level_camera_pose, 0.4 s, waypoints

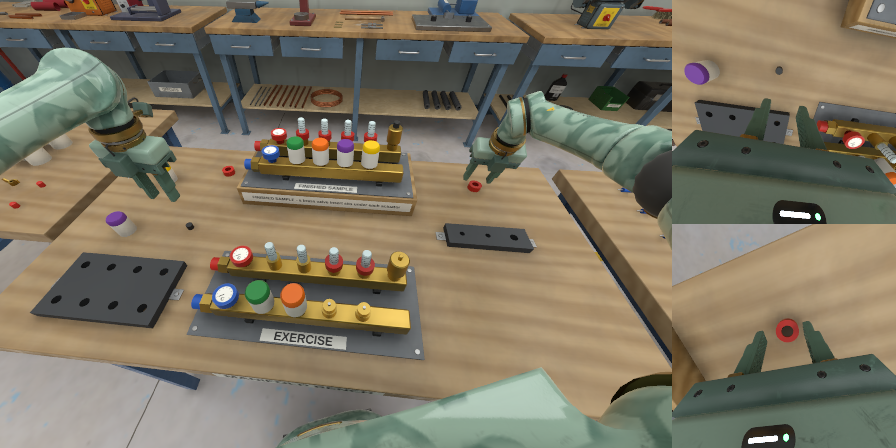R 399 461 560, 3 97 24, 98 2 -19, 51. L -355 358 383, -1 100 0, 99 1 -17, 37. Base. Head -14 50. Camera 1382, 0 77 64, 100 0 0
R600615390503597524598502481051 L411590346499600500599501483037 B500500500 E500500

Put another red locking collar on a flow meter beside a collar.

R601621389
